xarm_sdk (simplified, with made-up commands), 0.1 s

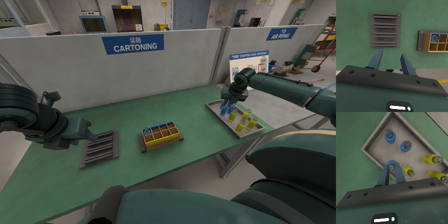R 451 -548 104, 28 -23 -93, -62 -79 1, 17. L 412 136 184, 33 -8 -94, -25 -97 0, 50. Base. Head -23 41. Camera 107 -33 497, 69 -29 -66, -39 -92 0
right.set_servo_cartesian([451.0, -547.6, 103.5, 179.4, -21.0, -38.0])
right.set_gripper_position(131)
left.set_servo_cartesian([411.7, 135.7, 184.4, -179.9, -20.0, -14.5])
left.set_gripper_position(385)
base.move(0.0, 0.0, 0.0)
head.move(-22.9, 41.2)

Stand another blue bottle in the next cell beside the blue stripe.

right.set_servo_cartesian([451.0, -534.1, 139.0, 179.5, -21.1, -34.6])
right.set_gripper_position(0)
base.move(0.0, -0.1, 0.0)
head.move(-22.8, 41.2)
